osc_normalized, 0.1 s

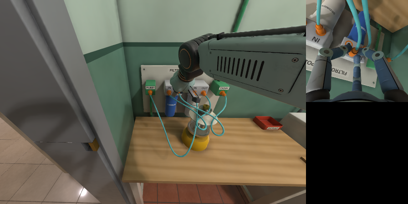R 555 113 283, 63 1 -77, 1 100 2, 12, tips 0 -22 146, 4 5 146, -12 7 146. Base. Camera 111 213 523, 82 3 -57, 4 -100 0

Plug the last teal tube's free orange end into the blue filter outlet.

[0.007, -0.025, -0.037, 0.015, 0.013, -0.009, 1.00, 0.000, 0.000, 0.000, 0.000, 0.000, 0.000, 0.000, 0.000, 0.000, 0.000, 0.000, 0.000]
